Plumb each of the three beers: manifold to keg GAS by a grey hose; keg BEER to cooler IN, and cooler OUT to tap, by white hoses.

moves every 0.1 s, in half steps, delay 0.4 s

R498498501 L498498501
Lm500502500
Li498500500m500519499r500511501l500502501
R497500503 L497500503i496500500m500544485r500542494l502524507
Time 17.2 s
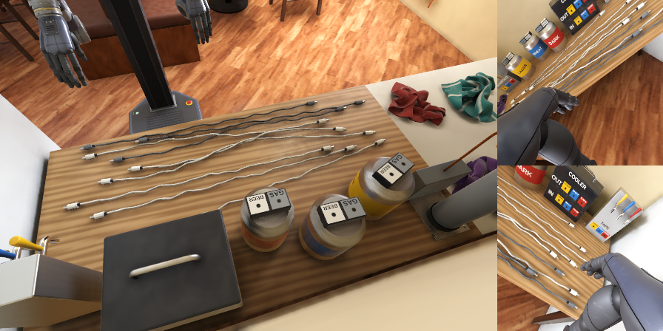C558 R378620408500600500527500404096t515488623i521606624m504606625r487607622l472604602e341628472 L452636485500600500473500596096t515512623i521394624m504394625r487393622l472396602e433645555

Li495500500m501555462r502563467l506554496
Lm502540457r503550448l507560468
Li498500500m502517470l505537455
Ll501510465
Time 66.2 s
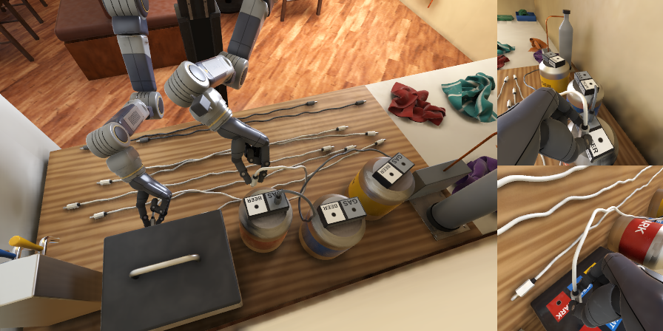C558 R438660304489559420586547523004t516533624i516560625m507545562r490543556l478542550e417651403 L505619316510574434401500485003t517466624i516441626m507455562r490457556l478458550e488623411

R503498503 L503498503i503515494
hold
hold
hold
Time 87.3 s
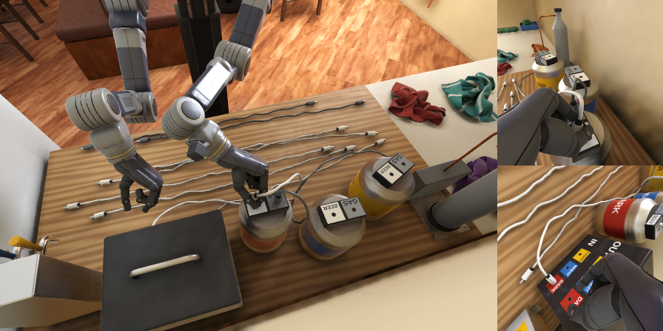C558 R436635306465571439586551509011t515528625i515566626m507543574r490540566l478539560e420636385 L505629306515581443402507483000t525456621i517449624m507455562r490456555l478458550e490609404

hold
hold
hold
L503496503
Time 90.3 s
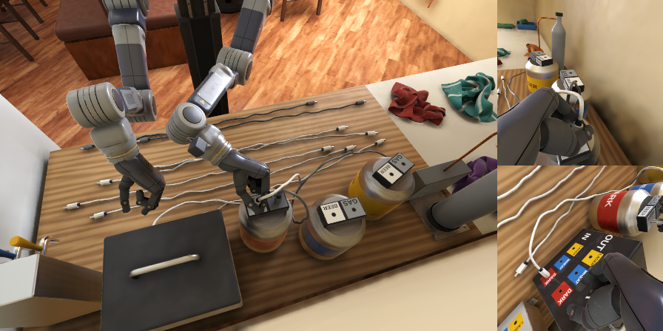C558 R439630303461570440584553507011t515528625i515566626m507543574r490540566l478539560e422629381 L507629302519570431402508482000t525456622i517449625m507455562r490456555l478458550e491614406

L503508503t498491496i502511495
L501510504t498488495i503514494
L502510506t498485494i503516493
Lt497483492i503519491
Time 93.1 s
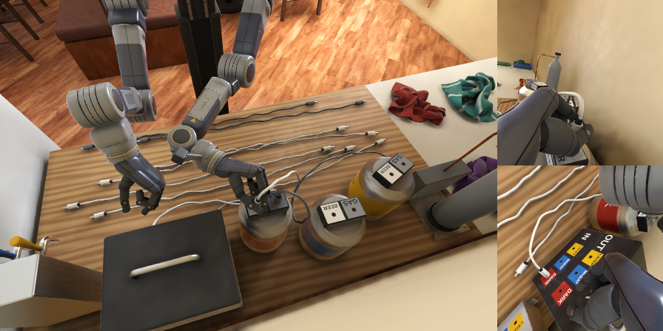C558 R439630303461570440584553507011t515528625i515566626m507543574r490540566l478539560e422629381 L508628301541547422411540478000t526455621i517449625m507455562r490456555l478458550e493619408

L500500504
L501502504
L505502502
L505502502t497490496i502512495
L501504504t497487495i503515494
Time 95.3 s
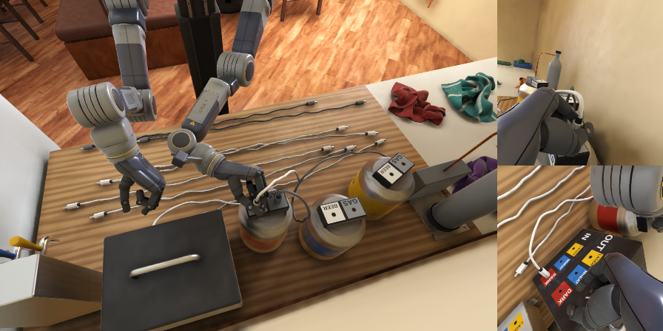C558 R439630303461570440584553507011t515528625i515566626m507543574r490540566l478539560e422629381 L508630301541547421411540478000t528453620i517451624m507455562r490456555l478458550e492618407

hold
L501508504t497485493i503517492
L501504504500500500500t499495498i501506498
L503500503t500501500i500499500
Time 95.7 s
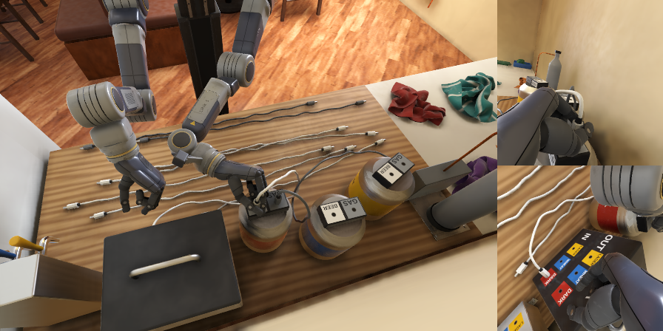C558 R439630303461570440584553507011t515528625i515566626m507543574r490540566l478539560e422629381 L508630301541547421411540478000t528453620i517451624m507455562r490456555l478458550e493619407

L503496503t500502500i500499500
Lt500503500i500498499
Lt499504500i499497499
Lt493515503i498485500m500501505r500502504l501502502
Lt491514504i498483501m500501504r500501503l500502505
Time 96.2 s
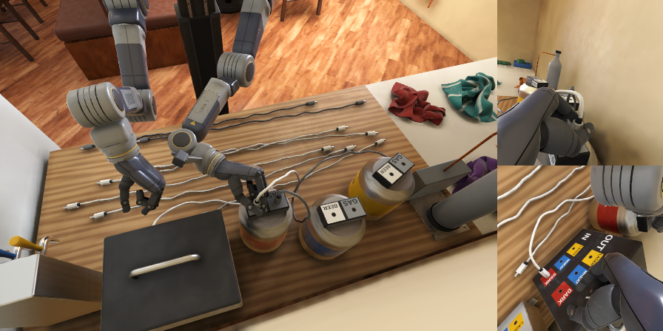C558 R439630303461570440584553507011t515528625i515566626m507543574r490540566l478539560e422629381 L508630301540547421411540478000t528455620i517449625m507455562r490456555l478458550e493619407

L500494506501500502500t491512503i499489501m500500506r500501505l500501504
L499492509502500506500t494506501m500503505r500501503l500501506
L498488512506500515500t496503501i500500501m500502505r500503504
L499484513509500522500m499500505r500502504l501500504
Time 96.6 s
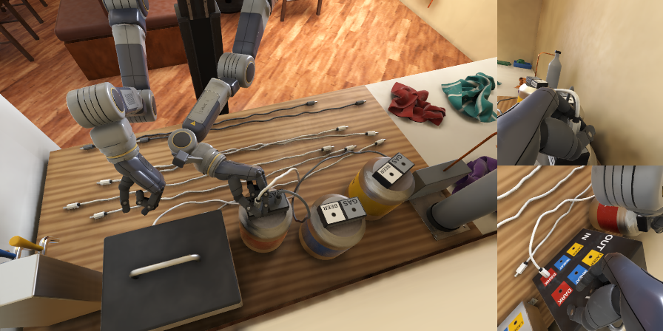C558 R439630302461570440584553507011t515528625i515566626m507543574r490540566l478539560e422629381 L508630301541547421411540478000t526461621i516443624m507455563r490457556l478459551e493619408

L498480512513500527500t498501500r500500504l501500502
L498478512514500531500m500499502r500500502
L500476511515502533500r500500502
L501478508515502533500t500496500i500504500m500500501
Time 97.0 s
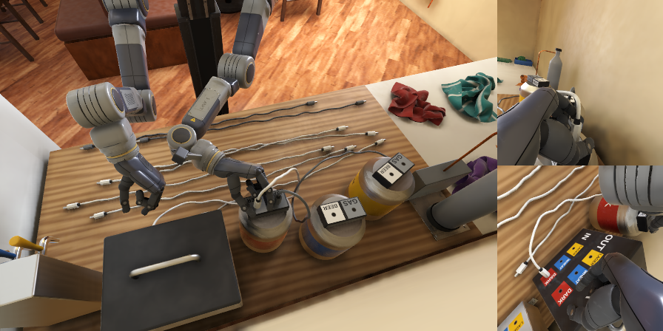C558 R439630302461570440584553507011t515528625i515566626m507543574r490540566l478539560e422629381 L508629302538551423409535479013t517473624i515432625m507458571r490459562l478461558e493620408

L503478507514500529500i500504499m499500500r500499500
L505480507511500523500t500498500i500503500m500500501
L504488505506500515500t500498499i500503499m500499500
Lt500496499i500505499m500500497r500500498l500500498
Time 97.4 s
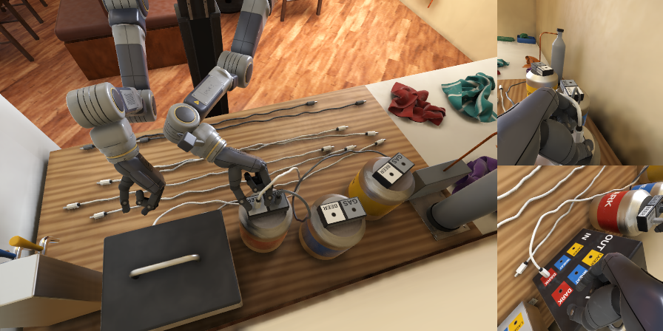C558 R439630302461570440584553507011t515528625i515566626m507543574r490540566l478539560e422629381 L506626304524566428403516482014t515474624i515433626m506457574r490460565l479461560e492618408

Lt500499500i500499500m499500500r500500501l500499500
Lt500499500i500502500m500501500r500501500
Lt500498499i501504499m500500498r500500498l500499498
Lt500497499
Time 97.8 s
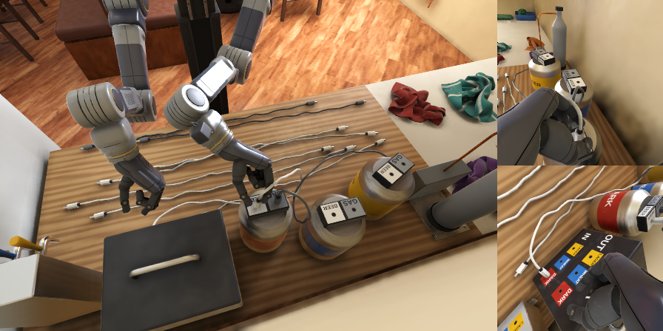C558 R439630302461570440584553507011t515528625i515566626m507543574r490540566l478539560e422629381 L506622305511574434401500483008t515470624i515438625m506456574r490459565l479461560e491613405

Lt500497500m500500497r500500497
Lm500500497r500500497l500500498
Lt500499500m500500497l500500498
Lt500499500i500503500m500500497r500499498l500499498
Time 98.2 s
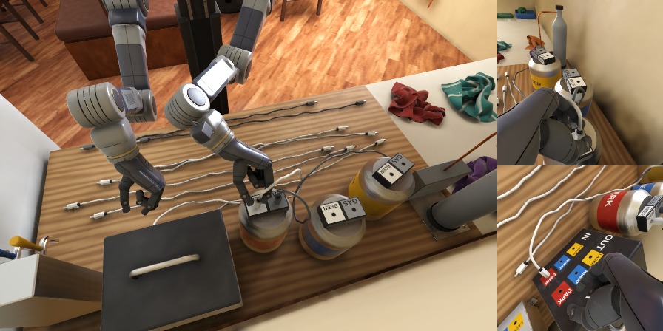C558 R439630302461570440584553507011t515528625i515566626m507543574r490540566l478539560e422629381 L506623305511574434401499483003t516467623i516440625m506457572r490460564l479460558e491613405

Ll501499498
Lt500499500i500504499r499499499
Lt500498500
Lt500499500
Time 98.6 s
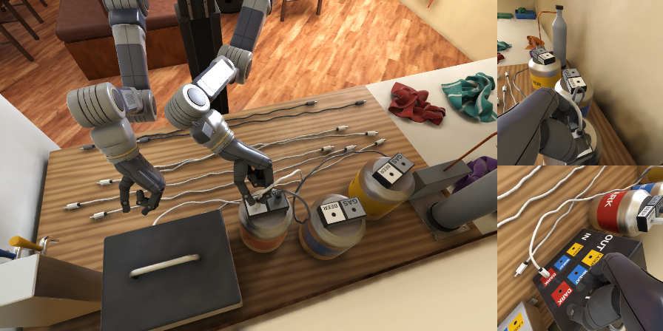C558 R439630302461570440584553507011t515528625i515566626m507543574r490540566l478539560e422629381 L506623305511574434401500483001t516465623i516441624m506456569r490460561l478460555e491613405

Lt500499500
Lt500499500i501503500m500499500
hold
Lt500499500
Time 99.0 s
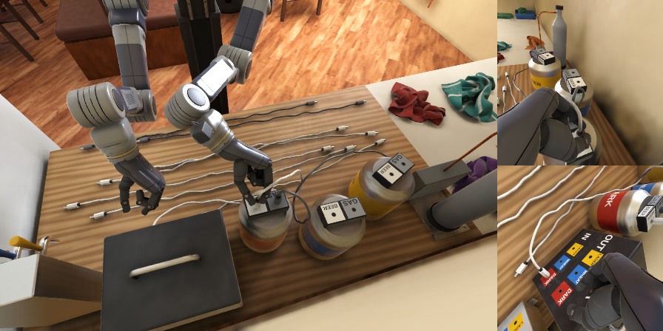C558 R439630303461570440584553507011t515528625i515566626m507543574r490540566l478539560e422629381 L506623305511574434401500483000t516464623i516443624m506456567r490459560l479459554e491613405

Lt500498500i500504499r500499499
Li500504499
Li500503499
L501502504r500500501
L501506504l500501501
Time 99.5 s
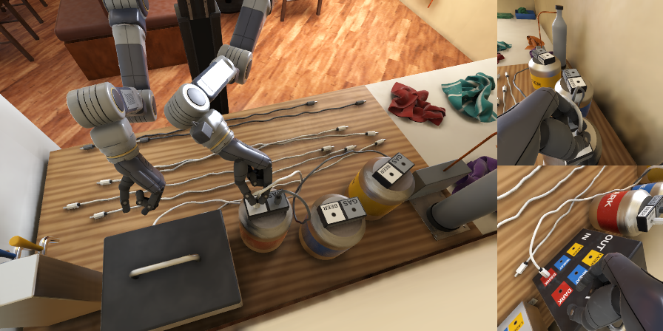C558 R439630303461570440584553507011t515528625i515566626m507543574r490540566l478539560e422629381 L506623305511574434401500483000t516462623i517444625m506456567r490459559l479459554e491613405

L501512504m500501501
L501518504
L502524506
L502530506
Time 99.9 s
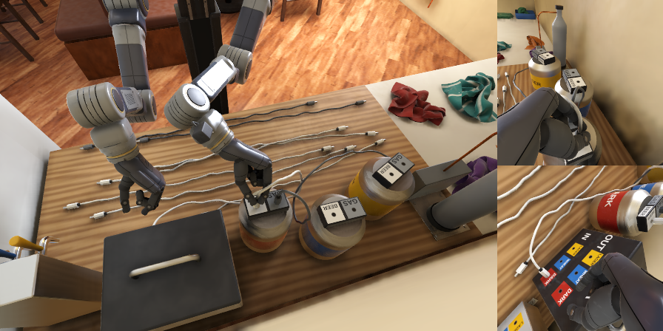C558 R439630303461570440584553507011t515528625i515566626m507543574r490540566l478539560e422629381 L506623305511574434401500483000t516461623i516446625m506456567r490458559l479459554e491613405

L501536504i500502500
L502540506
L504544505507500502500t498498499i500502500m500499499
L503550503t497497499r500500499l501500499
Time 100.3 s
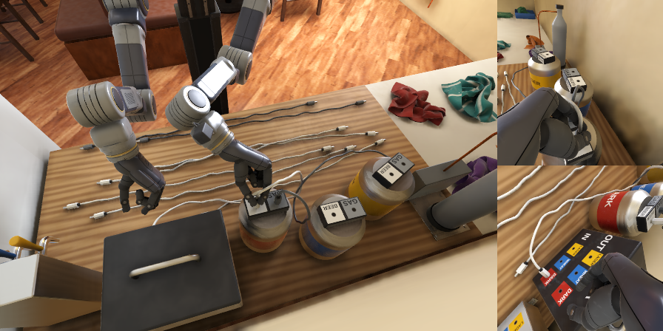C558 R439630303461570440584553507011t515528625i515566626m507543574r490540566l478539560e422629381 L506624305511573433401500483000t517461623i517447624m506457568r490458560l478460554e491614406

L503552501
L503546503
L504544509
L502544510
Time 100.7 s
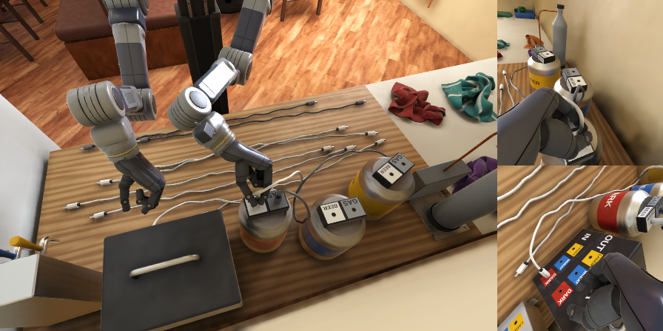C558 R439630303461570440584553507011t515528625i515566626m507543574r490540566l478539560e422629381 L507625305512572432401500483000t519463624i518448624m506456567r490458560l478460554e492616406

L500544511
L498544512
L495544510
L495544509
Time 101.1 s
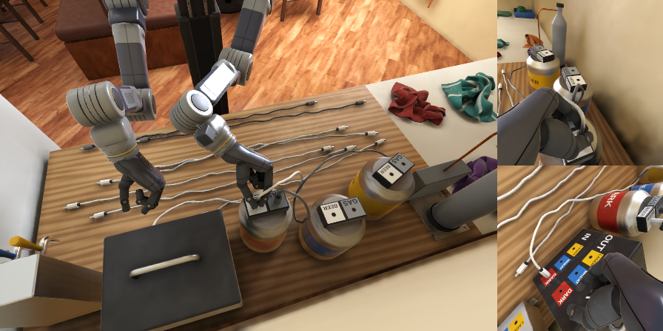C558 R439630303461570440584553507011t515528625i515566626m507543574r490540566l478539560e422629381 L507626305512572431401500483000t520464624i518450624m506456567r490458559l479460554e492616406

L496544506
hold
L500544506
L501544508
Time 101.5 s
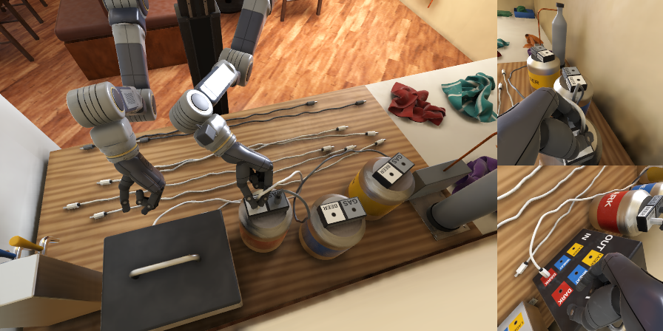C558 R439630303461570440584553507011t515528625i515566626m507543574r490540566l478539560e422629381 L507626305512572431401500483000t520464624i518449624m506456567r490458559l479460554e492617407

hold
Lt495496499i499499500m500500501r500500501l500500501
hold
L498540507t495497499
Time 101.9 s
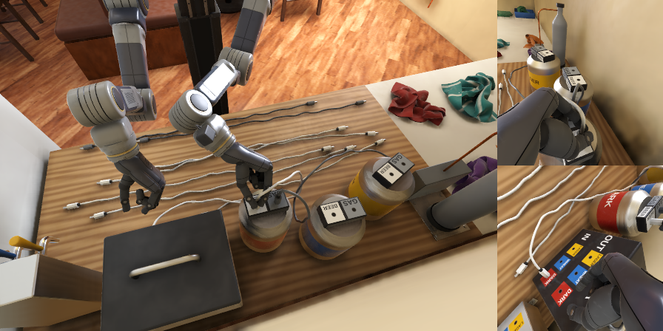C558 R439630303461570440584553507011t515528625i515566626m507543574r490540566l478539560e422629381 L507626305512572431401500483000t520464624i518449624m506456567r490458559l479460554e492616406

L498526507507500502500t495499499i499496501m500501502r500500501l500500501
L500510506503500501500t495505500i498490502m500501504r500500502l501501503
L500502504500500500500t495508501i497486502m500500506l501502503
R501498504 L498494507t495509501i497486502m500500505r500500502l501501503
R500502504499502498500 L490486519t496507500i498490500m500500502r500500502l500500502
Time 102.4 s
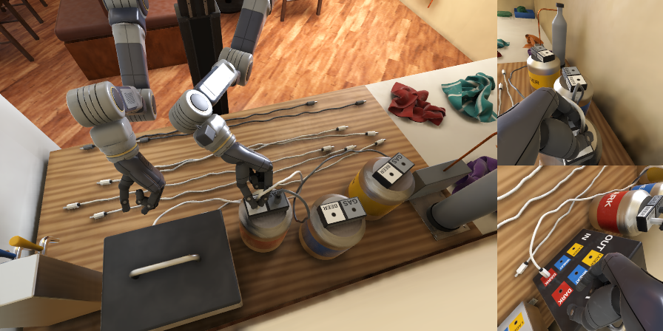C558 R439630303461570440584553507011t515528625i515566626m507543574r490540566l478539560e422629381 L507626305512572432401500483000t520464624i518449624m506456568r490459560l478460554e492616406

R495506504500504494500 L478484530499502498500t499502500i499493500m500500501r500500502
R493508505501508491500 L464484544506506493500i499495500r500500502l500500501
R495508504499512487500 L455478556514512486500i500499500l500500501e472518522
R494506502498514484500 L463472564519516482500i500502500r500501501
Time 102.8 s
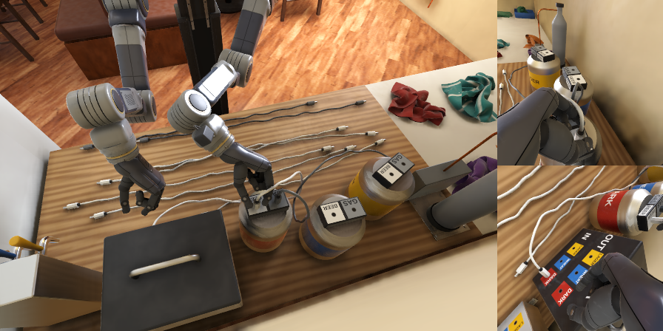C558 R439631302461570441584553507011t515528625i515566626m507543574r490540566l478539560e422630381 L506625305512572432401500483010t515471624i515436625m506456574r490459563l479461558e492617407

R491508504500516483500 L480466570522518480500i500503500r500501501
R490510506501518480500 L509468578524518480500i500503500
R490510506501518480500 L533476584524518480500
R488512507501520480500 L554490584523518482500
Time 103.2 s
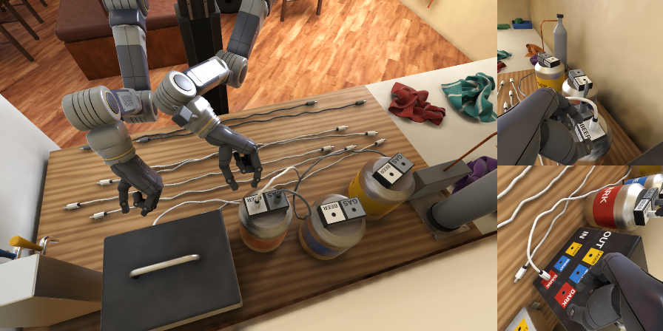C558 R437632303463573443589546501011t515528625i515566626m507543574r490540566l478539560e422631382 L498621315513576436401508490014t515473624i515431625m506456575r490459565l479461559e487621411

R484514508501520480500e506518515 L568502581521516483500
R482514509502518482500 L578510573521514483500
R482514509500518483500 L582516567522514485500e527546535
R480516510502520482500 L586522561520514486500e524542538
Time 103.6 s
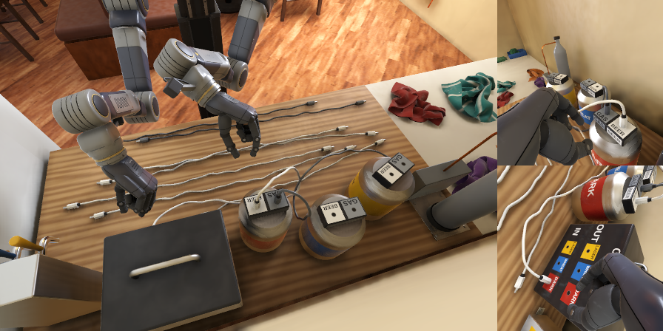C558 R435635304467579449594532488011t515528625i515566626m507543574r490540566l478539560e421634385 L500615333516584448403523507012t515473624i515434625m506456575r490460566l479461560e488629416

R480518510502520482500 L588524555520514486500e533540534
R480518508502520482500 L591528550520512486500
R478520511502520482500 L593530545520512486500
R477520511502520482500 L593532541520512486500
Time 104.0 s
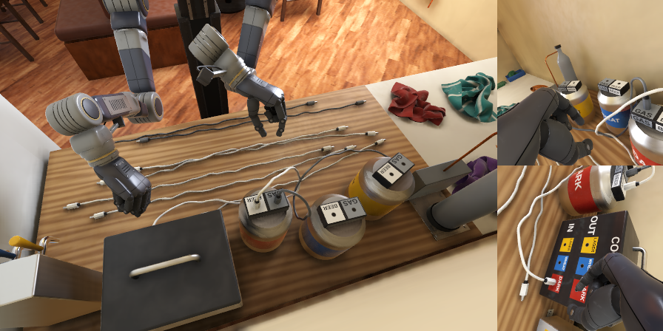C558 R431639305471584454595519474011t515528625i515566626m507543574r490540566l478539560e422639388 L517618349521589460408532523012t515473624i515434625m506456575r490460566l479461560e495641423

R476522510504520483500 L593534539521514487500
R478522509504520483500 L592534537521514487500
R480522508504522483500 L591534535520512486500
R479524506504522483500 L592536532522512485500
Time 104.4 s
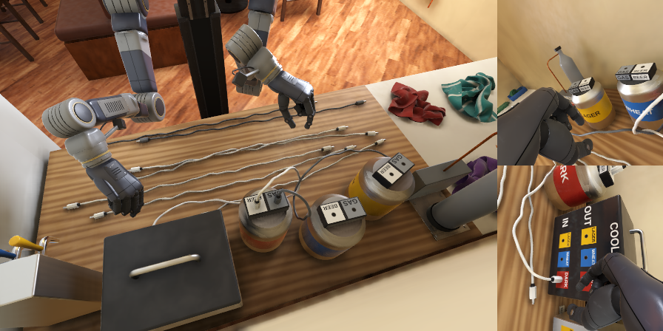C558 R426644307477588460592506460011t515528625i515566626m507543574r490540566l478539560e421643392 L538625360527592471415537537012t515473624i515434625m506456575r490460566l479461560e503649431

R480524504505520485500 L594538532523512487500
R485526500505520485500 L593538530523514487500
R491526495505522485500 L591540529525514486500
R500522489507522484500 L593540528525514486500
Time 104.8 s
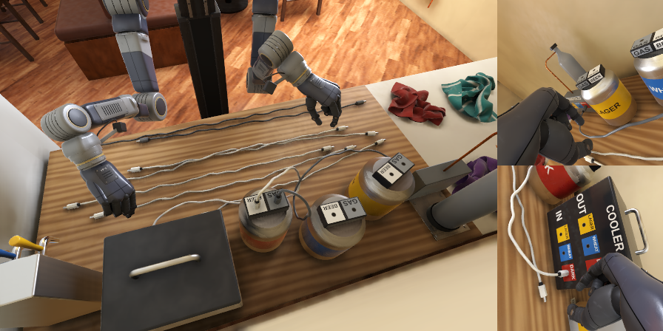C558 R421649309483592466584496446011t515528625i515566626m507543574r490540566l478539560e421646396 L558633368534593484423538551012t515473624i515434625m506456575r490460566l479461560e511655438

R507520484508522486500 L592540526525514486500
R510518481508522486500 L592542526526514485500
R513516480508522486500 L589544525528514485500
R515514479508520488500 L585542525530514484500
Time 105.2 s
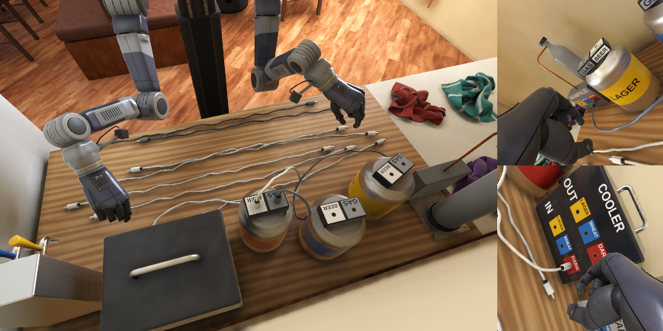C558 R419655308489596473573489433011t515528625i515566626m507543574r490540566l478539560e421648399 L579641375542591497433534566012t515473624i515434625m506456575r490460566l479461560e517657444

R516512481508520488500 L580540522530514484500
R511514485509520490500 L570538520528514485500
R509516490509518490500 L559536518528514485500
R504514494507514491500 L546534514527512487500
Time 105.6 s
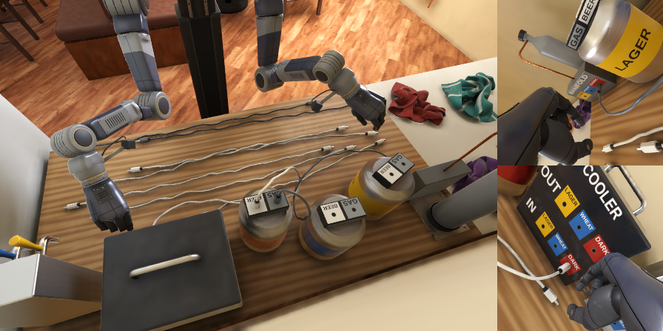C558 R421659304495598481559487421011t515528625i515566626m507543574r490540566l478539560e423647398 L600651381552585511444525579012t515473624i515434625m506456575r490460566l479461560e522658447

R501514497506512493500 L534532510523510489500
R500518500505510496500 L524532506518508491500
R500520500505506496500 L515534505512506493500
R500516500504504499500 L506530504
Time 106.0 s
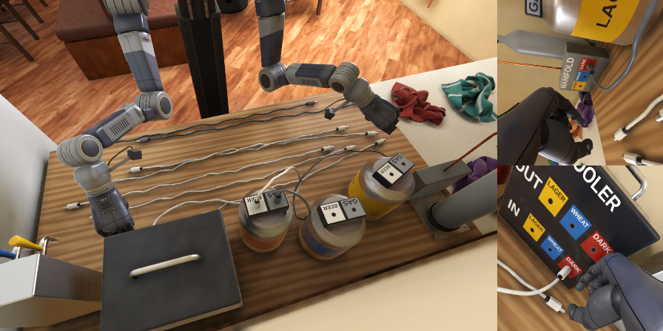C558 R424663300501599488547489412011t515528625i515566626m507543574r490540566l478539560e425646396 L615659385563574523454511588012t515473624i515434625m506456575r490460566l479461560e526658447

R498510501 L501522504
L499512503500500500500
R499500503
hold
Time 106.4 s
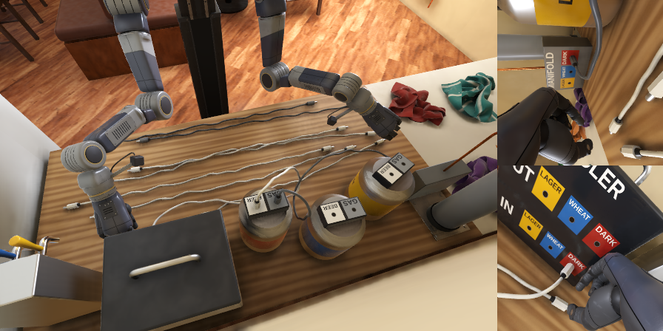C558 R424667300504600492540491409011t515528625i515566626m507543574r490540566l478539560e425646397 L621666386568567529460502591012t515473624i515434625m506456575r490460566l479461560e527658448

hold
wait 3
L498496501
hold
hold
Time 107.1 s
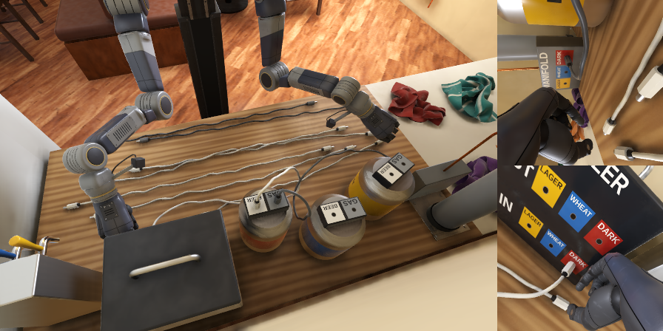C558 R424668300503600492540492409011t515528625i515566626m507543574r490540566l478539560e425646397 L621669386568567529460502592012t515473624i515434625m506456575r490460566l479461560e526658449

hold
R498512501t500498500i500501500 L501514502
R497528499500498500500 L503528503500498500500
R497536499t500499500 L501538504
R500538500 L501538502
R501534502 L501534502
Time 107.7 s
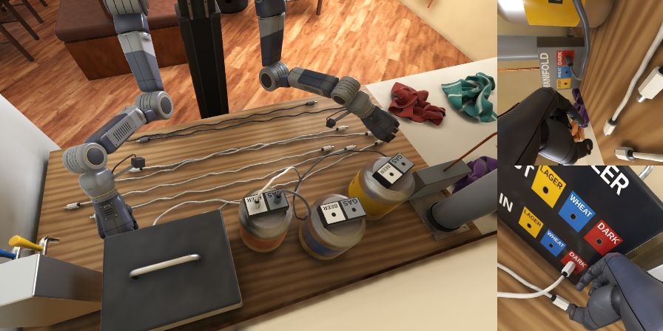C558 R424668300503600492540492409011t515528625i515566626m507543574r490540566l478539560e425646397 L620669386568567529460502592012t515473624i515434625m506456575r490460566l479461560e526658449

R499526503t500505500i500494500 L499528503t500496500i500504500
R499518503t500506500 L499520503t500495500i500505500
R499514503t500506500i501493500 L501512502t500495500
Rt500505500i501493500 L501506502t500495500i500505500
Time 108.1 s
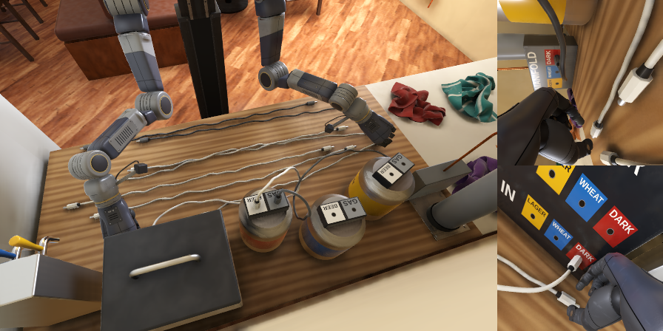C558 R424675299503600493541492409014t515526625i515567626m507543574r490540566l478539560e425647398 L621676386568567529459502591012t515473624i515434625m506456575r490460566l479461560e525659451

Rt500506500i500498500 Lt501499500i500502500
Rt500504499i501494498 Lt502494498i501506498m500500499l500500499
Rt501510496i502488495m500500498r500500497l501501498 Lt502489496i502512496m500500497r500500497l501500497
Rt501516494i503483493m500500497 Lt503484495i503516494
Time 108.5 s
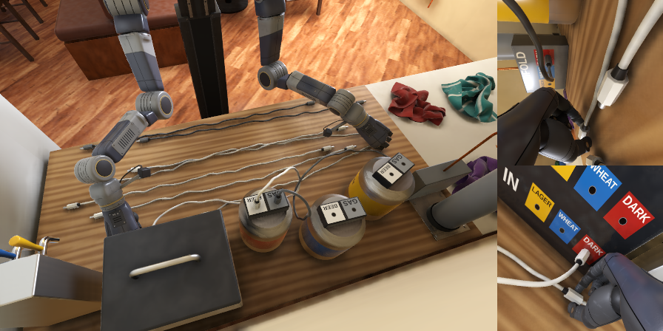C558 R424680299503600492541491409006t515531625i515561626m507543574r490540566l478539560e424648399 L621681386568567529459502591006t514469625i515438625m506456575r490460566l479461560e525659452

Rt502517494m500500497r500500497l501500497 Lm500500497r500500497l501499497
R499502503t501517495m500500497r500500497l501500497 L499500503m500500497r500500497l501499497
R497492510i502486495m500500497r500500497 L499492503m500500497
R496478517m500500497r500500497l500500498 L499482503m500500497r500500497l500500498
